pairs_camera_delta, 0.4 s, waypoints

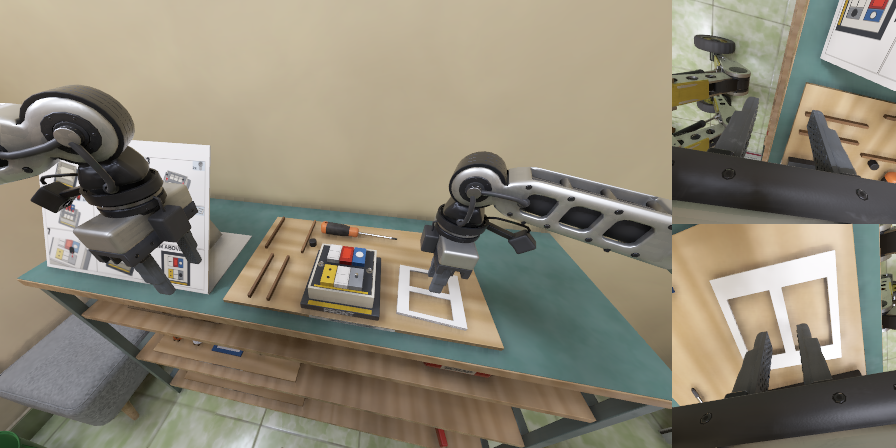R 190 105 427, 0 79 61, -26 59 -76, 26. L -238 71 340, 0 79 61, 18 -60 78, 49. Base. Camera 1207, 0 -79 -61

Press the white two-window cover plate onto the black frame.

R: position x=-1 y=+27 z=+22 rotation rx=-0.1 ry=+0.3 rz=+0.3 | L: position x=+0 y=+0 z=+0 | base forward=+0 left=+0 turn_left=+0.0
